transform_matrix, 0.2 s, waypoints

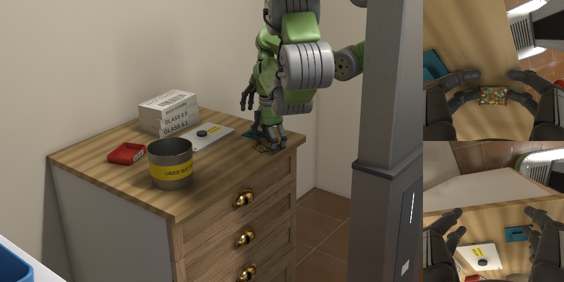R 455 -145 939, 3 20 -98, -99 12 0, 103, tips 18 -60 147, 18 59 147, -18 59 147, -18 -59 147. L 303 -4 894, 0 0 -100, -93 37 0, 39, tips 19 28 131, 18 -26 130, -18 -31 131, -18 31 131. Base. Camera -632 1231 1628, 63 -65 -41, -74 -67 -6
right matrix: -0.113 -0.993 0.026 0.455 -0.972 0.116 0.204 -0.145 -0.206 -0.002 -0.979 0.939; gripper: 0.103; thumb: 0.018 -0.060 0.147; index: 0.018 0.059 0.147; middle: -0.018 0.059 0.147; ring: -0.018 -0.059 0.147
left matrix: -0.367 -0.930 0.001 0.303 -0.930 0.367 -0.003 -0.004 0.003 -0.003 -1.000 0.894; gripper: 0.039; thumb: 0.019 0.028 0.131; index: 0.018 -0.026 0.130; middle: -0.018 -0.031 0.131; ring: -0.018 0.031 0.131
base: 0.000 0.000 0.000

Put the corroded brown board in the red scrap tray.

right matrix: -0.113 -0.993 0.026 0.455 -0.972 0.116 0.204 -0.145 -0.205 -0.002 -0.979 0.939; gripper: 0.104
left matrix: -0.367 -0.930 -0.001 0.303 -0.930 0.367 -0.005 -0.003 0.005 -0.001 -1.000 0.894; thumb: 0.019 0.028 0.132; middle: -0.018 -0.026 0.129; ring: -0.018 0.026 0.130
